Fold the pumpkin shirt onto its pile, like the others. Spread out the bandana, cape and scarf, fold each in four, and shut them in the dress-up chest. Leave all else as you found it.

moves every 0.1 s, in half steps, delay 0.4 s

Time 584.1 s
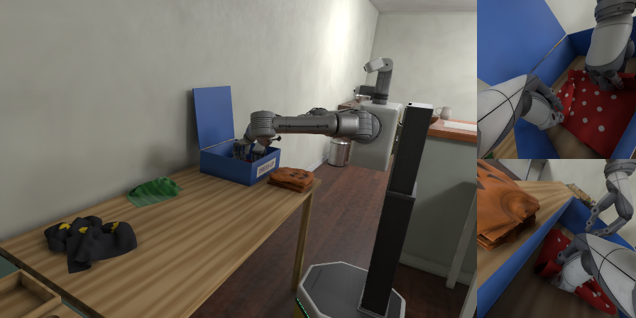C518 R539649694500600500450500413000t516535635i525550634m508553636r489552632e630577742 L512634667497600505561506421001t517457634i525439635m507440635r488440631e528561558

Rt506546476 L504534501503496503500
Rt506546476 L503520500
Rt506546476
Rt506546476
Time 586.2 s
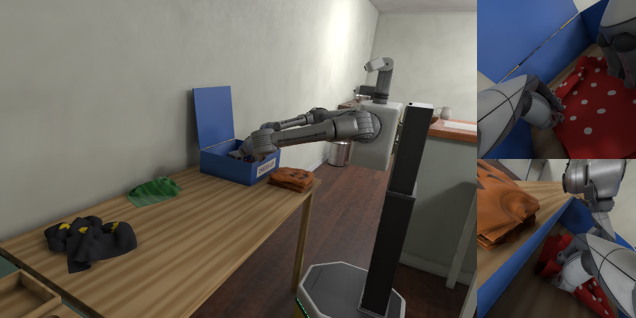C518 R539649694500600500450500413000t516535635i525550634m508554637r489552632e630577742 L501650675491599510572514431002t517459634i525440635m507441635r488440632e531579567

Rt506546476 L472496514501498501500
Rt506546476 L470496513500498500500t500500501m500499501
Rt506546476 L470496513499498499500
Rt506546476 L473496513497498497500t500501501m500499501
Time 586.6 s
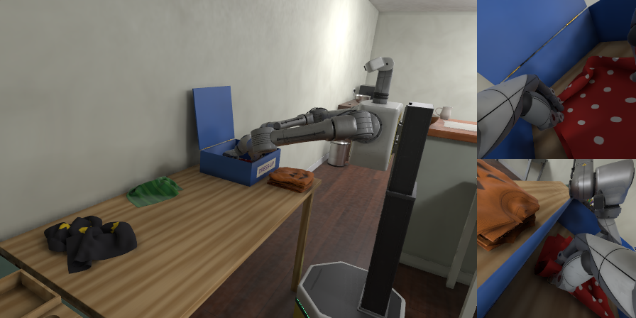C518 R539649694500600500450500413000t516535635i525550634m508554637r489552632e630577742 L495650678490599509573514433001t517457634i525440635m507441635r488440632e531578571

Rt506546476 L477494511i500498501
Rt506546476 L482492510t500501500
Rt506546476 L487494507500500500500i500501500
Rt506546476 L493494504i500501500
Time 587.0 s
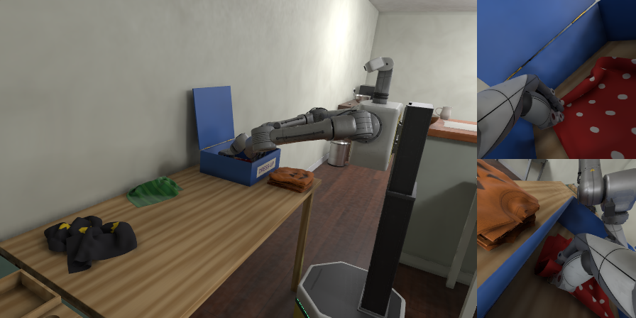C518 R539649694500600500450500413000t516535635i525550634m508554636r489551632e630577742 L488650681491599509574513434000t517458634i525441635m507440635r488440632e531578576

Rt506546476
Rt506546476
Rt506546476
Rt506546476
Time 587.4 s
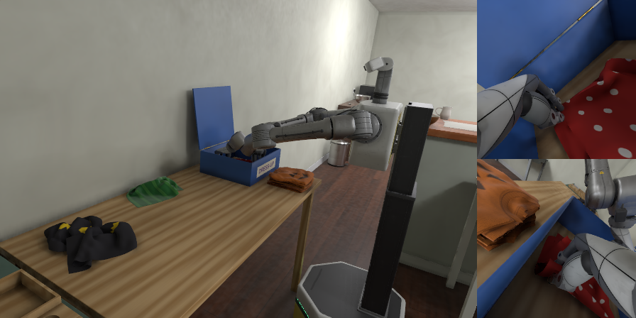C518 R539649694500600500450500413000t516535635i525550634m508554636r489551632e630577742 L484649683492599508575511434002t517458635i525440636m507440636r488440632e532576580

Rt506546476 L501488499499500499500t499504500i500496500m500496500r500496500e497484514
Rt506546476 L501476499497502497500t499507500i500493500m500493500r500493500
Rt506546476 L504460499496502496500t498510500i500490500m500490500r500490500
Rt506546476 L504452496493500496500
Rt506546476 L507446493493504496500
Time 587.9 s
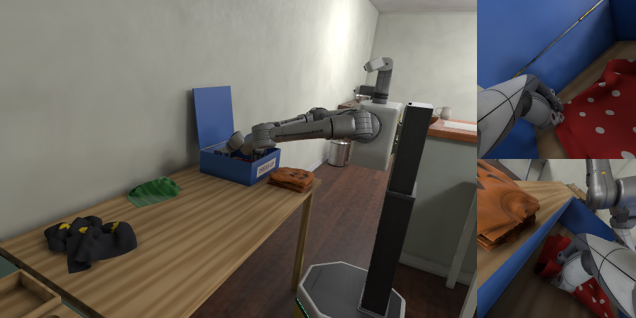C518 R539649694500600500450500413000t516535635i525550634m508554636r489551632e630577742 L483649684492599508575511434002t517459635i525440636m507440636r488440632e532576581

Rt506546476 L511444491494510494500
Rt506546476 L515444484496514496500
Rt506546476 L520444480497514497500
Rt506546476 L525444472497514497500e493450470
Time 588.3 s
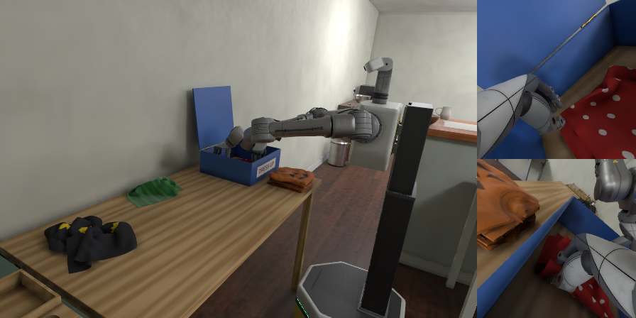C518 R539649694500600500450500413000t516535635i525550634m508554636r489551632e630577742 L484642683494600505574507433021t515468635i525431636m507430636r488430632e530569581

Rt506546476 L531448466497516497500
Rt506546476 L532454464497516497500
Rt506546476 L532462464497514497500
Rt506546476 L528468469497510497500
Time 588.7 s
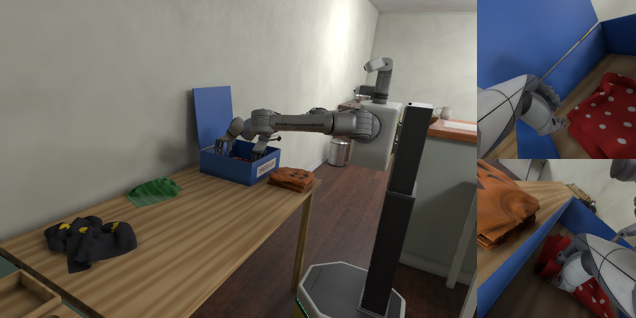C518 R539649694500600500450500413000t516535635i525550634m508554636r489551632e630577742 L487631681497600502569504427024t515469635i525430636m507429636r488429632e529559577

Rt506546476 L524476473497508497500
Rt506546476 L515486484
Rt506546476 L507494493
Rt506546476
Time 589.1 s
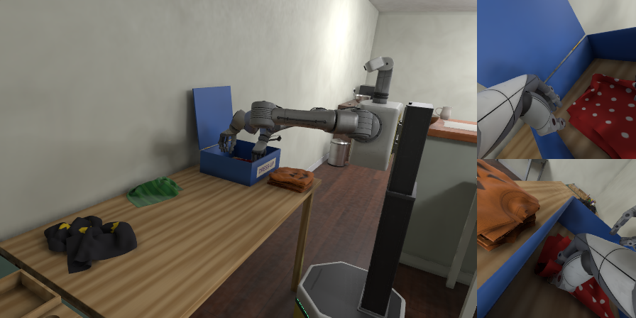C518 R539649694500600500450500413000t516535635i525550634m508554636r489551632e630577742 L493622673498600501560502420024t515469635i525430636m507429636r488429632e527550567

Rt506546476
Rt506546476 Lt501497500i500503500m500502500r500502500
Rt506546476 L508504500t501493500i500506500m500506500r500505500
Rt506546476 L517514500499498499500i500507500r500506500
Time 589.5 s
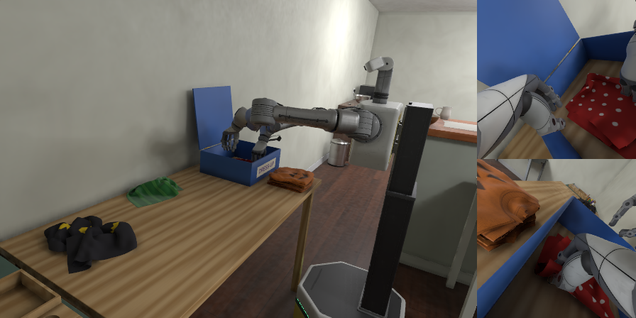C518 R539649694500600500450500413000t516535635i525550634m508554636r489551632e630577742 L496618670499600500558500418024t515469635i525430636m507429636r488429632e527547563

Rt506546476 L527526501497496497500t501494500i500506500m500506500r500506500
Rt506546476 L533532501497496497500t501494498i500505499m500503499
Rt506546476 L537540503499494499500t500499500i500501500r500501500
Rt506546476 L538546501499494499500m500501500r500501500e499528516
Rt506546476 L537550503497494497500t500502501i500499500e502528518
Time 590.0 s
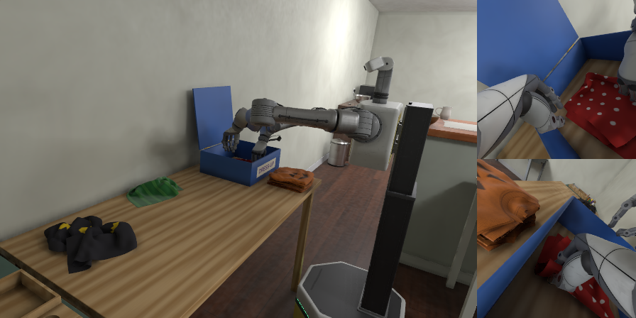C518 R539649694500600500450500413000t516535635i525550634m508554636r489551632e630577742 L497620670500600499558499419013t516464635i525435636m507434636r488434632e527548563

Rt506546476 L533552504497494497500m500501500
Rt506546476 L527552504497494497500
Rt506546476 L524554504499494499500
Rt506546476 L518550504500494500500
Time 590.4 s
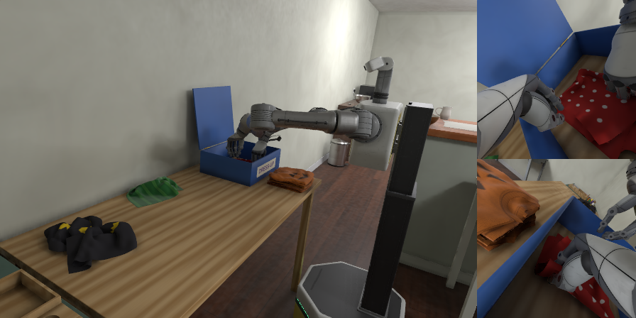C518 R539649694500600500450500413000t516535635i525550634m508554636r489551632e630577742 L504628670502600498561497421007t517461634i525438636m507437635r488437632e527553565

Rt506546476 L516550501500496500500
Rt506546476 L510542501500496500500
Rt506546476 L508532503
Rt506546476 L507518501
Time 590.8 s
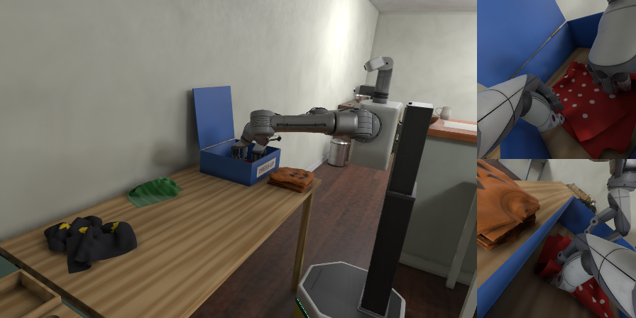C518 R539649694500600500450500413000t516535635i525550634m508554636r489551632e630577742 L510639671504600496565494424007t517461635i525438635m507438635r488438632e528561568

Rt506546476
Rt506546476 L501498499
Rt506546476
Rt506546476
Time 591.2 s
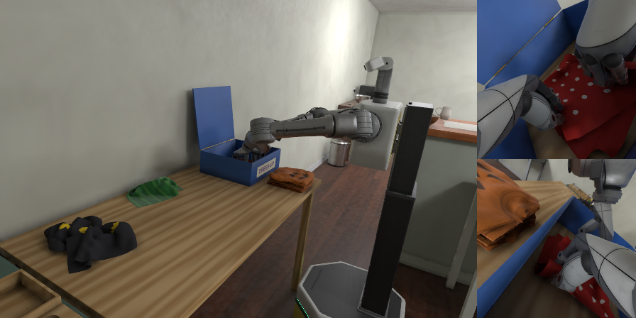C518 R539649694500600500450500413000t516535635i525550634m508554636r489551632e630577742 L512649672504600496567494426007t517461635i525438635m507438635r488438632e529569570

Rt506546476
Rt506546476
Rt506546476 L506498497
Rt506546476 L510498493499498499500
Rt506546476 L513500490
Rt506546476 L514498489497500500500e499496499
Rt506546476 L517498486e497492500
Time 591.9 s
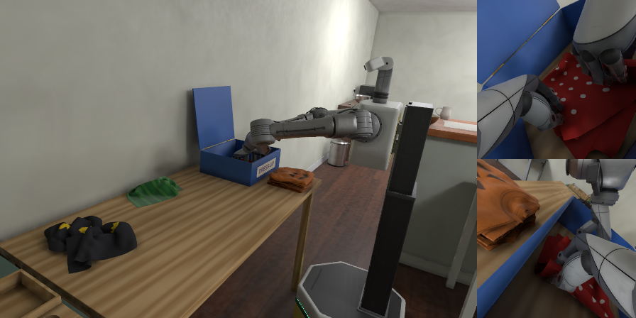C518 R539649694500600500450500413000t516535635i525550634m508554636r489551632e630577742 L512650672504600496567494426007t517461635i525438635m507438635r488438632e529569570

Rt506546476 L518498487499500499500
Rt506546476 L517498489
Rt506546476 L514498489497500497500
Rt506546476 L511498491
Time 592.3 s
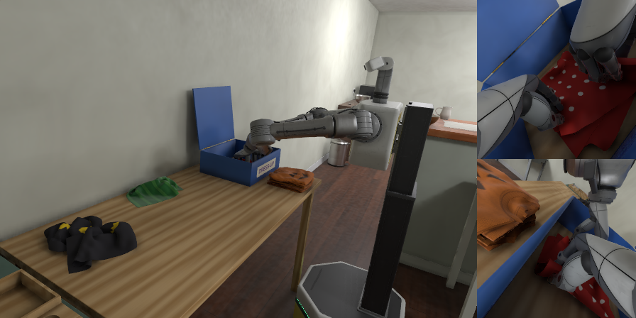C518 R539649694500600500450500413000t516535635i525550634m508554636r489551632e630577742 L515650670505600495567493426007t517461635i525438635m507438635r488438632e529569569

Rt506546476 L508498494
Rt506546476
Rt506546476
Rt506546476
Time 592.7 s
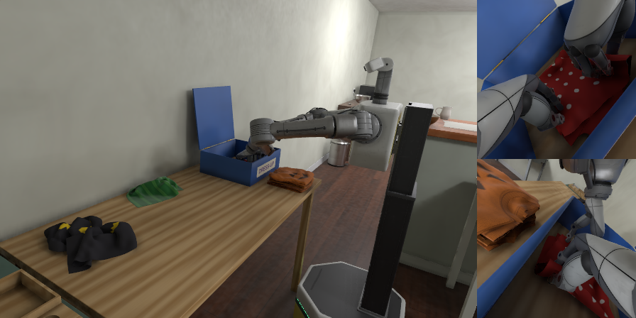C518 R539649694500600500450500413000t516535635i525550634m508554636r489551632e630577742 L518650668506600494567492426007t517461635i525438635m507438635r488438632e528568567

Rt506546476
Rt506543478i494480489m497487492r500501500
R504498501503500497500t503526489i498496497m498500496r500509501
R504498504506500497500t499499498i502518502m499518500r500520501
R504498504506500497500t498485499i502526501m499521500r500522500
R504496504506500497500t496478501i499524500m499517499r500521499 L501500499
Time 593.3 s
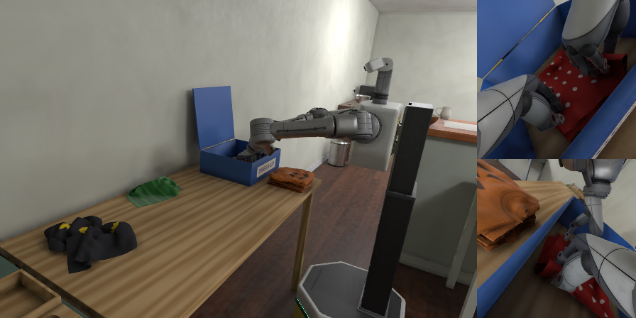C518 R539649694500600500450500413000t516535635i525550634m508554636r489551632e630577742 L519650667506600493567491426007t517461635i525438635m507438635r488438632e528568566

R504496504506500497500t497484501i498517499m499513499
R504496504506500497500t499495501i499506500m499507500
R504496504506500497500
R504496504506500497500t500501500
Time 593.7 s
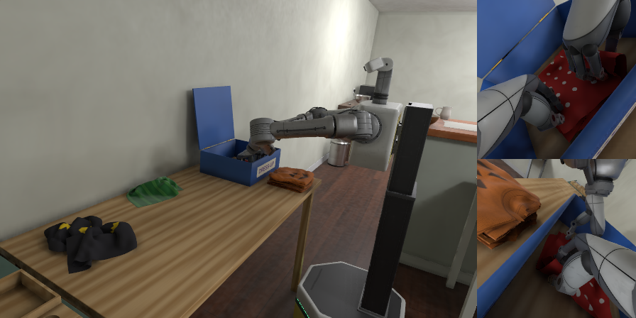C518 R539649695502600503450504413026t515530633i526571636m507572636r489572632e630576742 L519650667506600493567491426007t517461635i525438635m507438635r488438632e528568566

R504496504504500499500
R504496504504500499500
R504496504506500497500e490488496
R506496506507500496500
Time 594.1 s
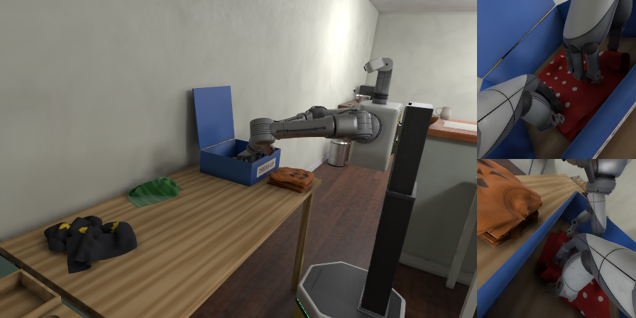C518 R540648696504600507451508414045t514520634i525581636m506581635r489582632e629575742 L519650667506600493567491426007t517461635i525438635m507438635r488438632e528568566

R506496506507500496500 L501500499
R507496504506500497500
R506496503506500497500
R504496504
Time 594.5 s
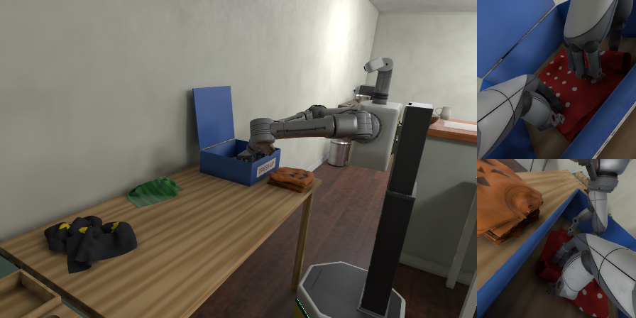C518 R541648698506599511451512414044t514521634i525581636m506581635r489582632e628573742 L519650667506600493567491426007t517461635i525438635m507438635r488438632e528568566

hold
hold
hold
hold
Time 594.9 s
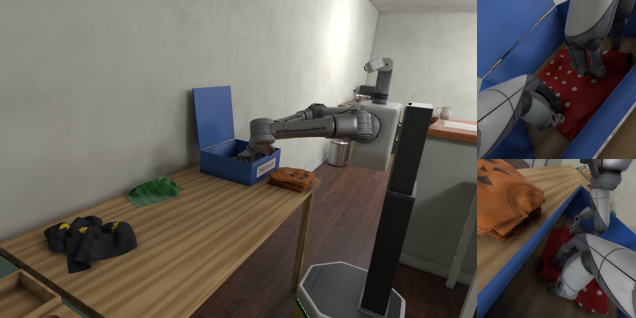C518 R542648699509598515451517415044t514520634i525581636m506581635r489582632e627571742 L519650667506600493567491426007t517461635i525438635m507438635r488438632e528568566

hold
R500498497
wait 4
R504498501501500499500
R507498504 Lm499500501
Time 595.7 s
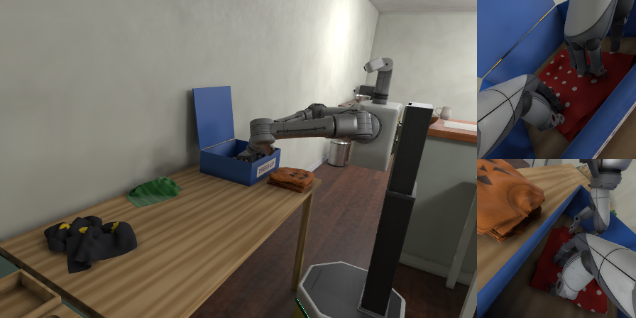C518 R541648699509598515451517415044t514520634i525581636m506581635r489582632e627570742 L519650667506600493567491426007t517461635i525438635m507438635r488438632e529568566

R507498507503500500500
R509498508504500499500
R509498508 Lm500499500
R507496507503500497500
R506496508 Lm501499500
R506496508503500500500
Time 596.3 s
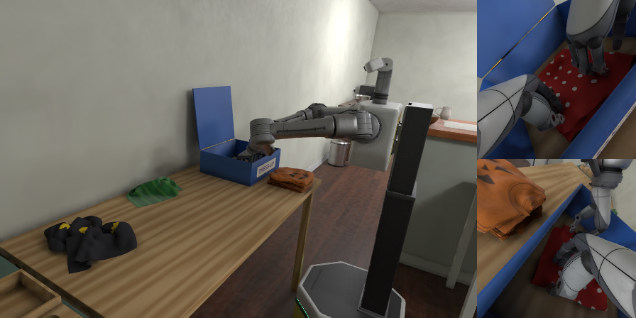C518 R542648701509598517451519415044t514520634i525581636m506581635r489582632e627570742 L519650667506600493567491426007t517461635i525438635m506439636r488438632e528568566

R509498508503500500500
R509496508503500497500
R507496510
R507496510
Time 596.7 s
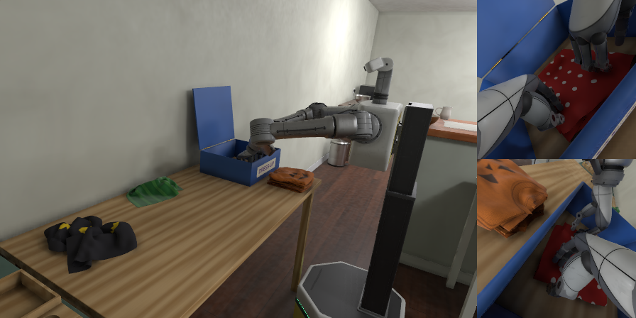C518 R543647703511598518451521415044t514520634i525581636m506581635r489582632e628569742 L519650667506600493567491426007t517461635i525438635m506438635r488438632e528568566

R507496510503500500500
R506496508
R506496508
R504496507
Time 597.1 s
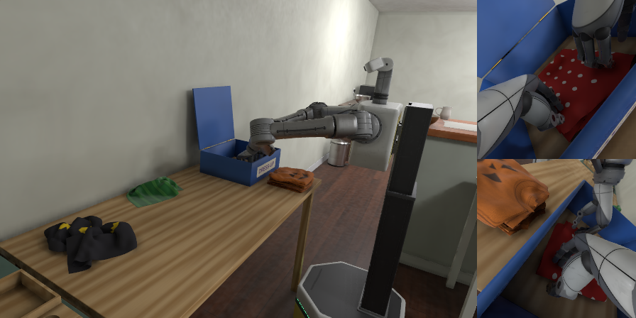C518 R545647705512597520452523416044t514520634i525581636m506581635r489582632e629568743 L519650667506600493567491426007t517461635i525438635m507438635r488438632e528568566

R504496504
hold
hold
hold
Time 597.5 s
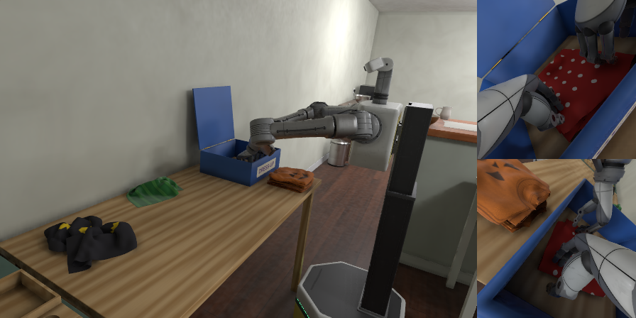C518 R546646707512597521452524416044t514520634i525581636m506581635r489582632e630568744 L519650667506600493567491426007t517461635i525438635m507438635r488438632e528568566

R500484497t500498500i500502500m500502500r500502500 L501484499t500502500i500498500m500496500r500497500
R499470496499502501500t499494500i500506500m500506500r500506500 L501470499t499505500i500494500m499492500r500494500
R497454494499504501500t499491500i500509500m500509500r500509500 L500454500500502500500t499508500i500491500m500490500r500491500
R497448494496506501500t499492500i500508500m500508500r500508500 L500446500500504500500t498510500i500489500m500490500r500490500
R494440494496512501500e500470503 L497438497t498511500i500489500m500491500r500489500
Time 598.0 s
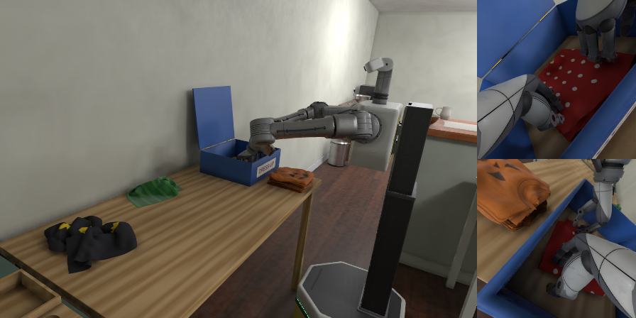C518 R546646707512597521452524416044t514520634i525581636m506581635r489582632e630568744 L519650667506600493567491426007t517461635i525438635m507438635r488438632e529568566

R494436494496518501500e501464504 L496436496t498511499i500489500m500490500r500489500
R494434494497522503500 L493432493499502499500t498511499i500489500m500490500r500489500
R493436496497526503500 L490432490t498511500i500489500m500489500r500489500e499444493
R493436496497528503500 L487432487499502499500t498510500i500490500m500490500r500490500
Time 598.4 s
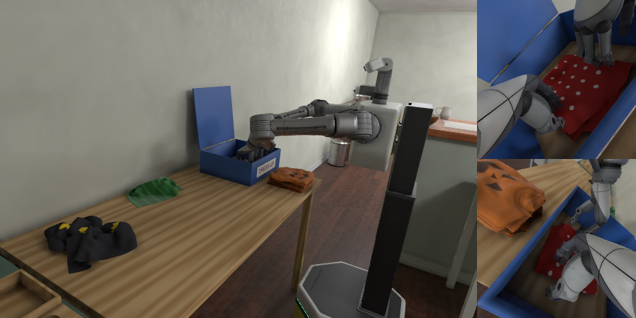C518 R545638707511597519449522417061t512513634i525589636m506590635r489590632e631564745 L518642667506600493566491426024t515469635i525429635m506428635r488428632e528563565

R494440497497528503500 L487436485497500497500t499507500
R496448499497528503500 L489444483497500497500m500497500
R497454500497528503500 L487450482
R500464500499526501500 L489460480497502500500
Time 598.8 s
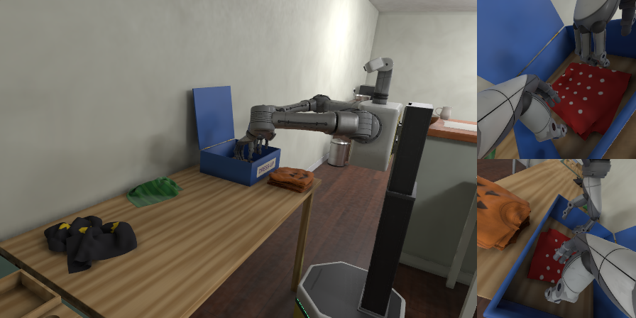C518 R543625706512598515437519425064t512511634i525591636m506591635r489592632e633556747 L517628666506600493565491425052t513483634i525415635m506415635r488414632e527552563

R503470500500526500500 L490464482
R504474504500528500500 L493470482499500499500
R506476506500528500500 L491472480499498499500
R507478507500528500500 L493472479499498499500
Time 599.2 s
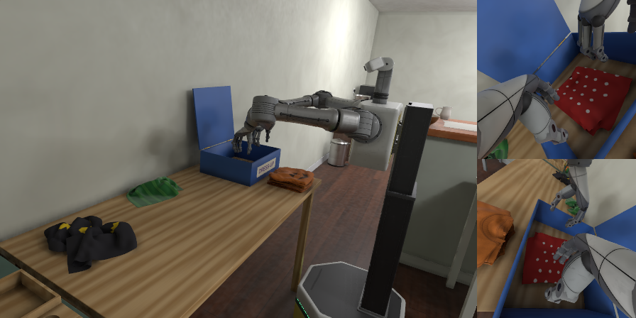C518 R542614705513599510422517440064t512511634i525591636m506591635r489592632e635550748 L514617663508599492565489425065t512490634i525409635m506408635r488408632e528544559

R510478510500528500500 L494472477497498497500
R511478514500528500500e513480504 L494474477
R513480515501528499500e513482504 L497476477
R516480518501528499500 L496478476
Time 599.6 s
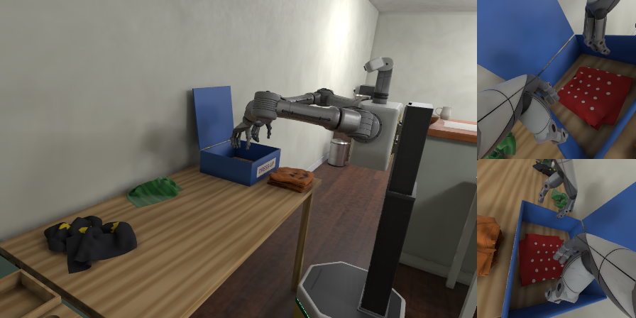C518 R542608706515599507412516456064t512511634i525591636m506591635r489592632e638547749 L511610659508599491565488425065t512490634i525409635m506408635r488408632e529539556

R517482520500526500500 L496478476499498499500
R517484523500526500500 L497482475e506482489
R520488525501528499500 L498484473497498500500e506484486
R523488525501528499500 L500486472497500500500
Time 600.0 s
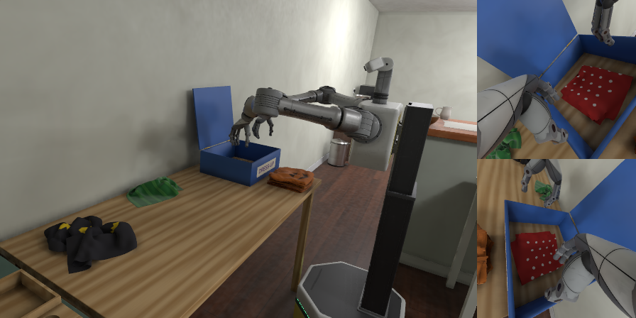C518 R544604709516599504404517476064t512511634i525591636m506591635r489592632e641543751 L510605654510599490565486425065t512490634i525409635m506408635r488408632e530536552

R524488527500528500500 L498486470499500499500
R523492525500524500500 L498490473499498499500
R521496524501522499500 L500494475499498499500
R518498521501518499500 L501496479
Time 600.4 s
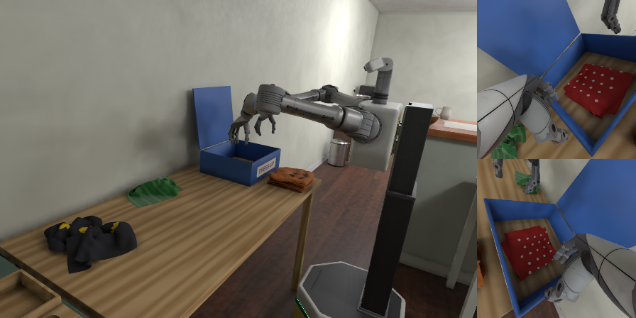C518 R548601714517599501402517495064t512511634i525591636m506591635r489592632e645542752 L509602649510599489566485426065t512490634i525409635m506408635r488408632e531532547

R516498515500514500500 L501498484499500499500
L500498492
R506498503 L501498496
hold
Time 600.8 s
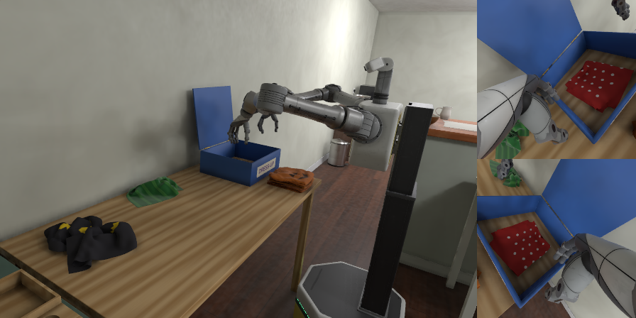C518 R552600719517598498402517514064t512511634i525591636m506591635r489592632e650540754 L508600643511599488566484427065t512490634i525409635m506408635r488408632e532531542

hold
hold
B500504500
R501498499 B500511500
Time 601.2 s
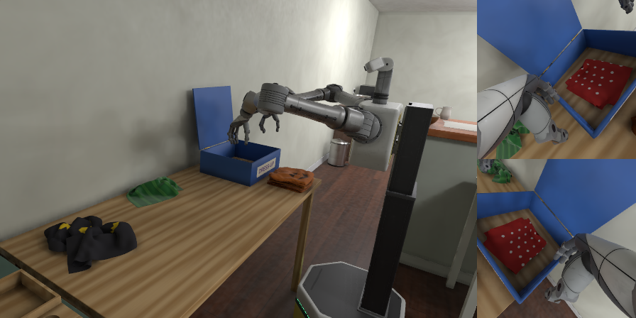C518 R554600721517598497404517520064t512511634i525591636m506591635r489592632e652540755 L508600641512598487566483427065t512490634i525409635m506408635r488408632e532531541

B500519500
B501526500
B501534500
B501541500
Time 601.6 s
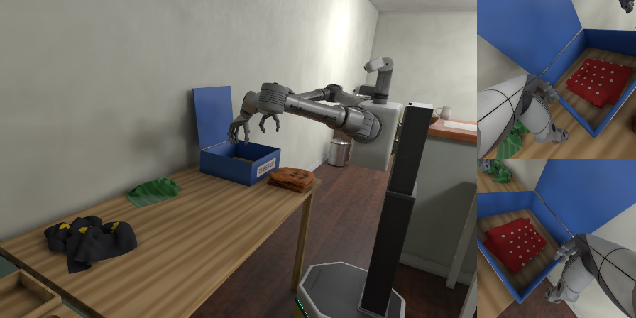C518 R554600721517598496403517520064t512511634i525591636m506591635r489592632e652540754 L508600641512598487566483427065t512490634i525409635m506408635r488408632e532531540

B501548500
B501554501
B501559501
B501563501
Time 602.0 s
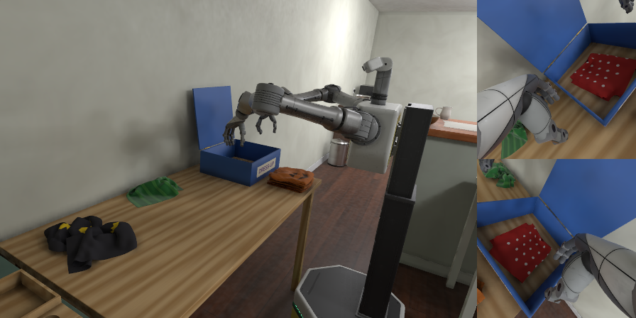C518 R547600710517598497403517520064t512511634i525591636m506591635r489592632e646540745 L502600630512598487566483427065t512490634i525409635m506408635r488408632e527531531

B501567500
B501571500
B501573500
B501574501
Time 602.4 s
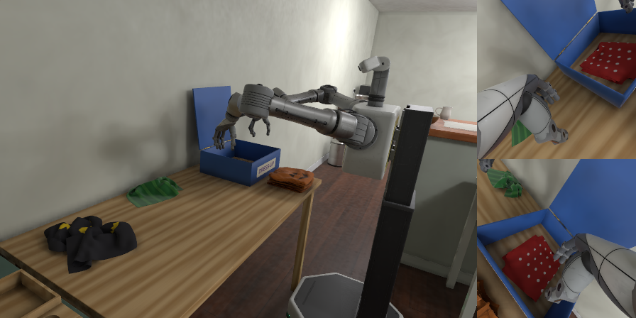C518 R535600690517598497403517519064t512511634i525591636m506591635r489592632e635540726 L490600610512598487566483427065t512490634i525409635m506408635r488408632e516531512

B501574501
B502574501
B502572500
B501570500
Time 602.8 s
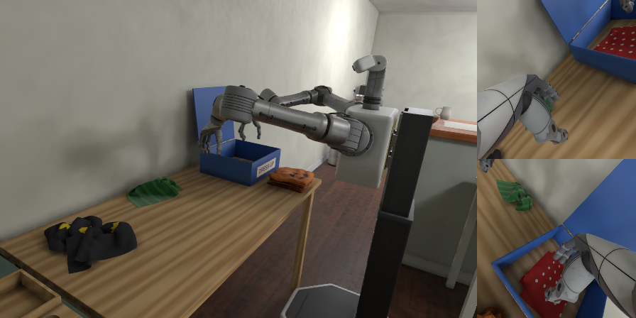C518 R520600664517598497403517519064t512511634i525591636m506591635r489592632e620540701 L475600584512598487566483427065t512490634i525409635m506408635r488408632e501531487

B501567501
B501563501
B501558500
B501553500
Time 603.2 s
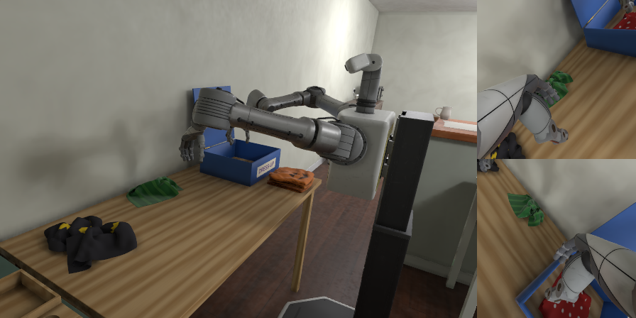C518 R504600637517598497403518519064t512511634i525591636m506591635r489592632e604540674 L459600557512598487566483427065t512490634i525409635m506408635r488408632e485531460

B501547501
B501541501
B501534500
B500526500
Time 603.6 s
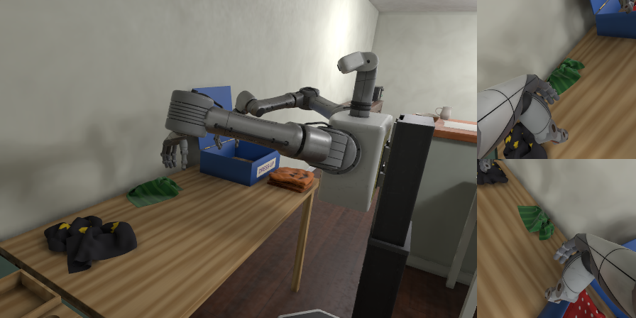C518 R491599615517598497403518519064t512511634i525591636m506591635r489592632e591540651 L446600534512598487567483427065t512490634i525409635m506408635r488408632e472531436

B500518500
B500510500
hold
hold
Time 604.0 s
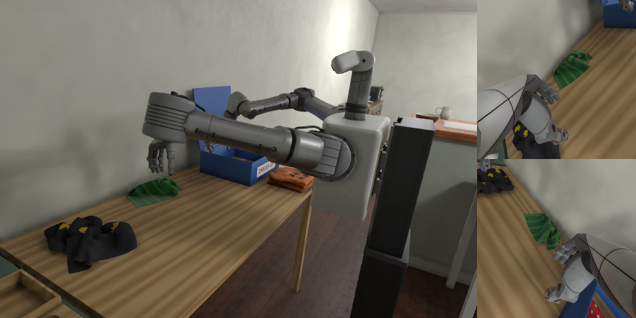C518 R482599600517598497403518519064t512511634i525591636m506591635r489592632e581540636 L437600520512598488567483427065t512490634i525409635m506408635r488408632e463531421

hold
L501498499
hold
hold
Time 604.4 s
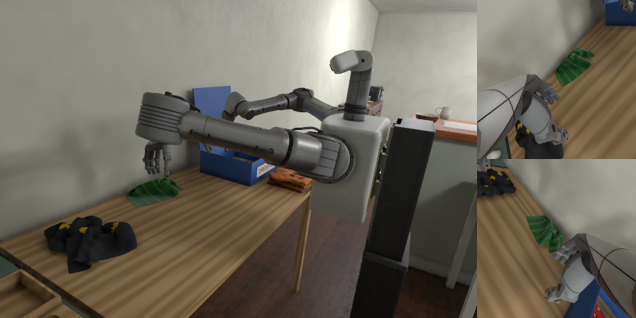C518 R481600597517598497403517519064t512511634i525591636m506591635r489592632e579540631 L436600517512598487567483428065t512490634i525409635m506408635r488408632e461531417

hold
hold
R490500504500500503500 L493500510501500501500
R477504509501502504500 L483504520503500503500
